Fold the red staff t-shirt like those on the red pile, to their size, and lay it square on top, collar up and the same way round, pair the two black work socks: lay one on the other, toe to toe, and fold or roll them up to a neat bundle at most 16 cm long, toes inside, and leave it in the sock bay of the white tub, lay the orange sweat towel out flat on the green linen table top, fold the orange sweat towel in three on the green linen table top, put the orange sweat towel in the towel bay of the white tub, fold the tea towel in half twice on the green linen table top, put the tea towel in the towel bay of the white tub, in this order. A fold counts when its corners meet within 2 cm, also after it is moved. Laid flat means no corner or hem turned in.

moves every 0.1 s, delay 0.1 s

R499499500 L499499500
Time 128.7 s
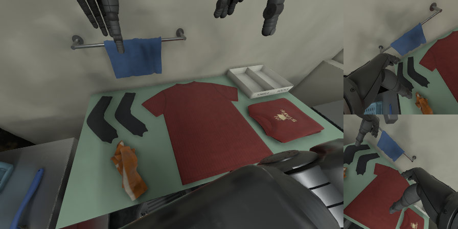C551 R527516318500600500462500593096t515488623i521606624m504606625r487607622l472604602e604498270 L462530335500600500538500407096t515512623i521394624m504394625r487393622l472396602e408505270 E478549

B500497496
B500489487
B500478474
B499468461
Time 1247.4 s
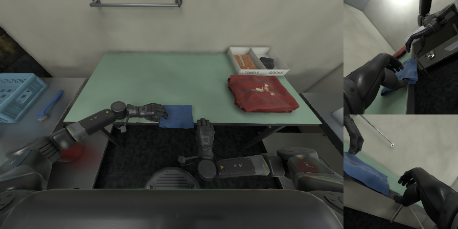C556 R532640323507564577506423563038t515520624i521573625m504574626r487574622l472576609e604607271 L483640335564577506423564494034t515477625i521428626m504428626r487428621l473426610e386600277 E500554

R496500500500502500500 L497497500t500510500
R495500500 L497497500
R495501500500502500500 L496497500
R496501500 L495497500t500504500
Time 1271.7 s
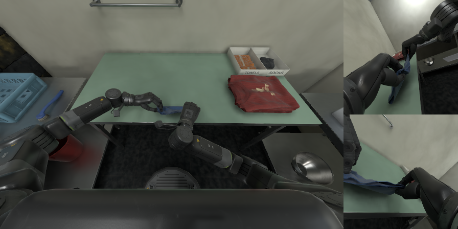C557 R518625340520582553528443577000t517538626i523551626m509551627r487547621l472549610e571627269 L480625340566575489425563479000t517458623i522444625m505448625r487451622l473449610e385592283 E500554

R502480516492498503500 L502480517490500503500
R503478518491497503500 L502478519490499503500
R503476519490496503500 L502477521490499503500
R503475520490496503500e493485527 L503476522490499503500
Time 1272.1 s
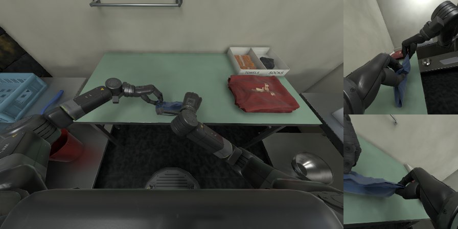C557 R518618346515589544527454584000t517538626i523551626m509551627r487547621l472549610e568624275 L480618347563575478423557471000t516458623i522444625m505448625r487451622l473449610e388587290 E500554

R503475521491496503500 L503476522489499503500
R503476522491495503500 L502477518489499503500
R502477521491494502500 L502479512490498503500
R502479519494493501500 L502480505493496502500
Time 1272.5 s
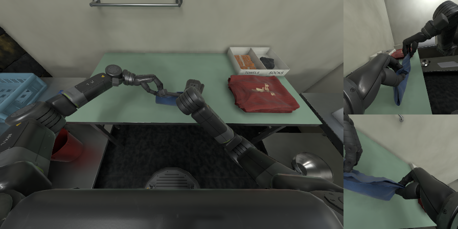C557 R519610352510594534525465590000t517538626i523551626m509551627r487547621l472549610e565618285 L481610354561573469421550463000t516458623i522444625m505448625r487451622l473449610e393580298 E500554

R501481518497491501500 L503481500496493501500
R501483517499490501500e511485514 L502483497498491501500e488495493
R501484517500489500500e514483514 L502484497499490501500
R501485517501489500500e516482514 L503485497499490501500
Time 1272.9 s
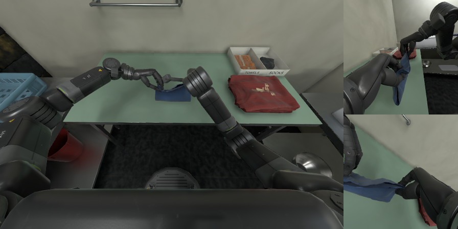C557 R519602361505596527514472595000t517538626i523551626m509551627r487547621l472549610e565612292 L482602356561572467424544453000t516458623i522444625m505448625r487451622l473449610e391576298 E500554

R500487517500489500500e512485511 L504486497499491501500
R500487517500489500500 L504488497498491501500
R500487517500488500500 L505488498499491501500
R499488517501488501500 L505489498499490501500
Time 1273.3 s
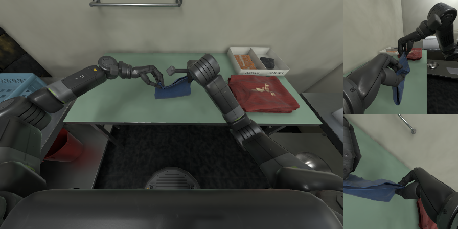C557 R518597368501596527500473596000t517538626i523551626m509551627r487547621l472549610e570606297 L483597355564572474430542443000t516458623i522444625m505448625r487451622l473449610e387573295 E500554

R498490516500488501500 L506490498499490501500
R497491517500488500500 L506490498498490501500
R497491517500488500500 L507491498498491501500e495479500
R496492517501488500500 L508492499498491502500
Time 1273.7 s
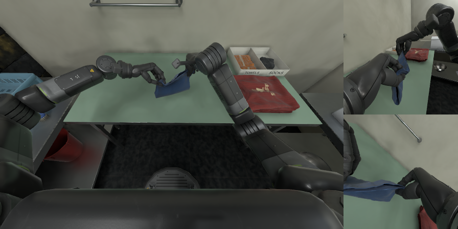C557 R517594375497596527484473595000t517538626i523551626m509551627r487547621l472549610e571602300 L485594355566572481437540433000t516458623i522444625m505448625r487451622l473449610e384569293 E500554

R496492516500489501500 L509492499499490502500
R496493516500489501500 L510493498499491501500e500466504
R495494515500489500500 L509493498499491501500e503458505
R495495514501489500500 L510494499498491501500e508454507
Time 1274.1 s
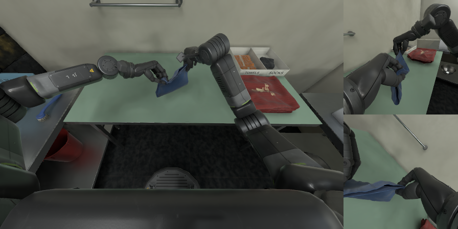C557 R515591381493596526472473592000t517538626i523551626m509551627r487547621l472549610e571598303 L488592356567573487445538426000t516458623i522444625m505448625r487451622l473449610e383558294 E500554

R495495514500489500500 L509494501498490501500e513453507
R495496513500489500500 L509497501498491501500
R494496513500489500500 L508496502499491502500
R493497512500489500500 L509498501499491502500
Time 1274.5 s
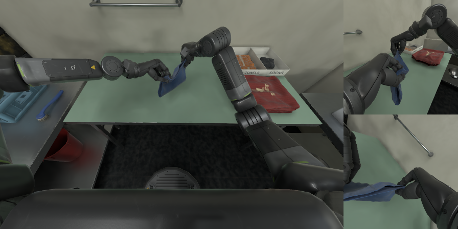C557 R513590386489596525458473587000t517538626i523551626m509551627r487547621l472549610e570594305 L491590356568573494454536419000t516458623i522444625m505448625r487451622l473449610e387540297 E500554

R494497511500490501500 L509497502499491502500
R494497510500490501500 L510498502498492501500
R494498510501491500500 L509498502498492501500
R494497509501491500500 L509498502499493501500
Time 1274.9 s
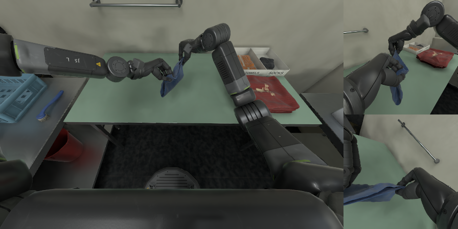C557 R510589391486596522446473580000t517538626i523551626m509551627r487547621l472549610e568590308 L494589358567575501463533413000t516458623i522444625m505448625r487451622l473449610e395528299 E500554

R494497508501491500500 L508498502499493501500
R495497507500491501500 L508498503499493501500e519485504
R495498507500492500500 L508498503499493501500e519487504
R495499507500492500500 L509498503499493501500e518489504
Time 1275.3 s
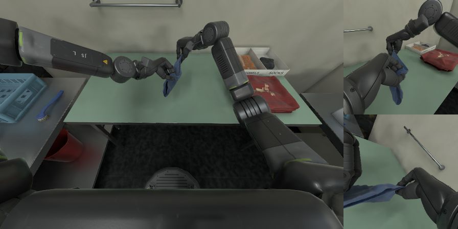C557 R507589395483596521436473572000t517538626i523551626m509551627r487547621l472549610e566586310 L497589360566575506473531409000t516458623i522444625m505448625r487451622l473449610e402520301 E500554

R494498506500493500500 L508499502499494501500e516492504
R494498505500493500500 L507499502499494501500e515494504
R495498504500494500500 L506498502499495501500e514493503
R495498504500494500500 L506498503500495501500e513495503
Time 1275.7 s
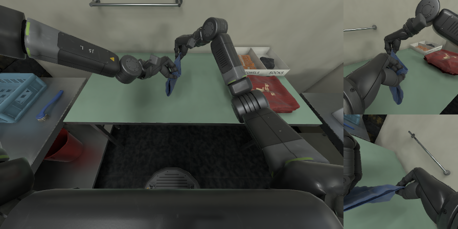C557 R505588398481596519429473565000t517538626i523551626m509551627r487547621l472549610e563582312 L500589361564576511481529406000t516458623i522444625m505448625r487451622l473449610e408516302 E500554

R496499503500495500500 L506499502500496501500e511497503
R498499502 Le507499502
R499498500500498500500 L502498500
R500499499
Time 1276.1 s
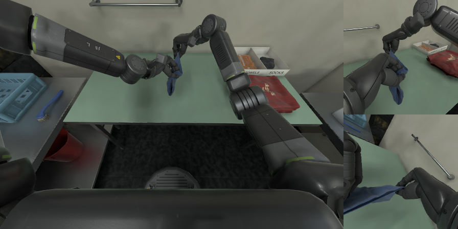C557 R503588399480596517425473560000t517538626i523551626m509551627r487547621l472549610e560579314 L502589362562577514485529405000t516458623i522444625m505448625r487451622l473449610e412515303 E500554

hold
hold
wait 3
B501499500
B504495500
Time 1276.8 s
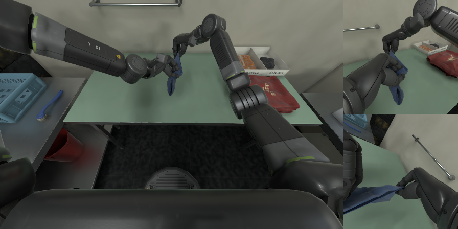C557 R503588400480596517424473560000t517538626i523551626m509551627r487547621l472549610e560579314 L502588363562577514485529405000t516458623i522444625m505448625r487451622l473449610e412514303 E500554

B509488500
B514482500
B519476499
B524470499
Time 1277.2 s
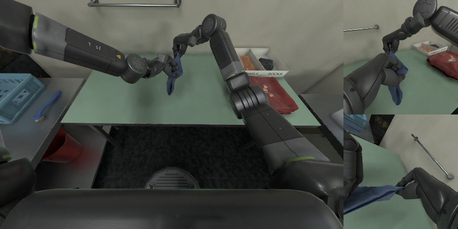C556 R503588400480596517424474560000t517538626i523551626m509551627r487547621l472549610e561579315 L503588363563577514486529405000t516458623i522444625m505448625r487451622l473449610e414515304 E500554

B528464499
B531460500
B534456499
B537453499
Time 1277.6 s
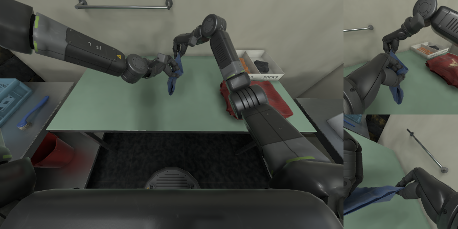C557 R503588400480596517424474560000t517538626i523551626m509551627r487547621l472549610e561579314 L503588363562577514485529405000t516458623i522444625m505448625r487451622l473449610e413515303 E500554

B540449499
B542447499
B544444499
B544442499
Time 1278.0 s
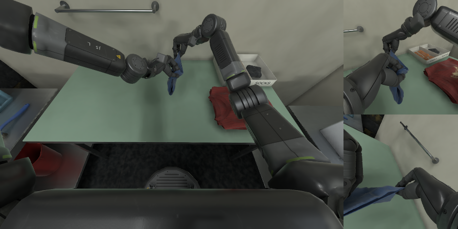C557 R503588400480596517424474560000t517538626i523551626m509551627r487547621l472549610e561579314 L502588363563577514485529405000t516458623i522444625m505448625r487451622l473449610e413515303 E500554

B545441499
B545442499
B545443499
B544443499
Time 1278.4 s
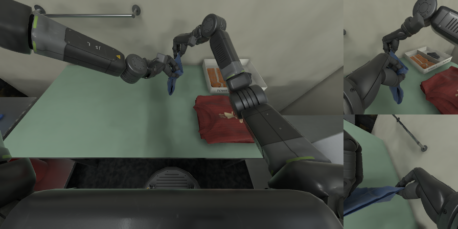C557 R503588400479596517424473560000t517538626i523551626m509551627r487547621l472549610e560579314 L502588363562577514485529405000t516458623i522444625m505448625r487451622l473449610e412514302 E500554

B542446499
B540449499
B538452499
B534456499
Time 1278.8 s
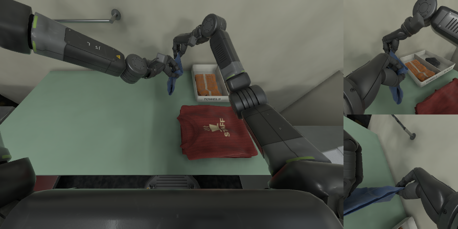C557 R503588399479596517424473560000t517538626i523551626m509551627r487547621l472549610e560579313 L502588362562577514485529405000t516458623i522444625m505448625r487451622l473449610e412514302 E500554

L499499498 B531460499
B527465499
B524470499
B518477500
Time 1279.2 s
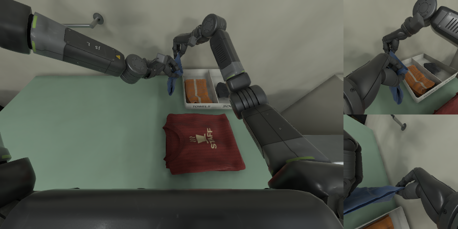C557 R503588399479596517424473560000t517538626i523551626m509551627r487547621l472549610e560579313 L502588362562577514485529405000t516458623i522444625m505448625r487451622l473449610e412514302 E500554

B514481500
B509487500
B505494500
hold
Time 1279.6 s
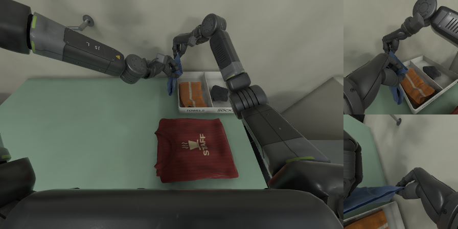C557 R503588399479596517424473560000t517538626i523551626m509551627r487547621l472549610e560579313 L502588362562577514485529405000t516458623i522444625m505448625r487451622l473449610e412514302 E500554

hold
hold
hold
hold
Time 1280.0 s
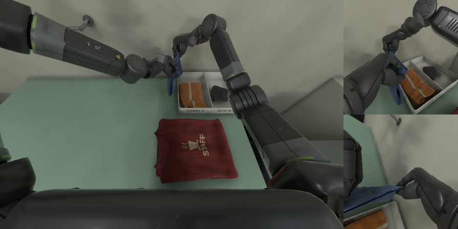C557 R503588399480596517424473560000t517538626i523551626m509551627r487547621l472549610e560579314 L502588362562577514485529405000t516458623i522444625m505448625r487451622l473449610e412514303 E500554

hold
hold
hold
hold
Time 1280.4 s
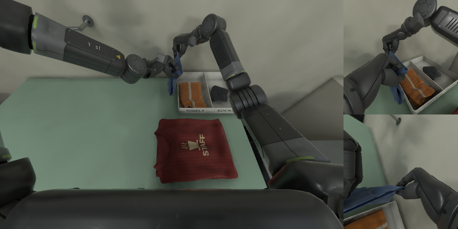C557 R503588400479596517424473560000t517538626i523551626m509551627r487547621l472549610e560579314 L502588363562577514485529405000t516458623i522444625m505448625r487451622l473449610e412514303 E500554

hold
R502499499 L502499499
R503500499 L504500499e500505503
R506502500 L509501499500500499500e500508505
